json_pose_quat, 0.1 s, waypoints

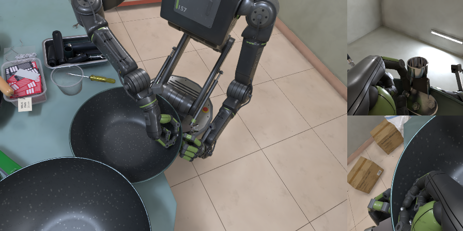R 487 178 82, -37 78 -50, 91 18 -38, 0, tips 18 35 106, 19 56 108, 7 44 67, -10 41 60, -22 40 54. L 491 177 85, 34 -82 47, -46 -58 -68, 0, tips 10 -38 106, 26 -54 108, 7 -44 74, -10 -41 67, -21 -40 60. Camera 849 244 750, -53 -15 -83, -48 86 16
{"right": {"position": [0.487, 0.178, 0.082], "rotation": [0.470, -0.618, -0.609, -0.164], "gripper": 0.000, "thumb": [0.018, 0.035, 0.106], "index": [0.019, 0.056, 0.108], "middle": [0.007, 0.044, 0.067], "ring": [-0.010, 0.041, 0.060], "little": [-0.022, 0.040, 0.054]}, "left": {"position": [0.491, 0.177, 0.085], "rotation": [0.129, 0.268, -0.440, 0.847], "gripper": 0.000, "thumb": [0.010, -0.038, 0.106], "index": [0.026, -0.054, 0.108], "middle": [0.007, -0.044, 0.074], "ring": [-0.010, -0.041, 0.067], "little": [-0.021, -0.040, 0.060]}}

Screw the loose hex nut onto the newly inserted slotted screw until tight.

{"right": {"position": [0.487, 0.179, 0.082], "rotation": [0.466, -0.621, -0.608, -0.167], "thumb": [0.018, 0.037, 0.105], "index": [0.019, 0.053, 0.106], "ring": [-0.010, 0.040, 0.061], "little": [-0.021, 0.040, 0.055]}, "left": {"position": [0.490, 0.178, 0.085], "rotation": [0.124, 0.271, -0.436, 0.849], "gripper": 0.001, "thumb": [0.009, -0.035, 0.106], "index": [0.027, -0.058, 0.108], "middle": [0.007, -0.044, 0.075], "ring": [-0.010, -0.041, 0.066], "little": [-0.022, -0.040, 0.060]}}
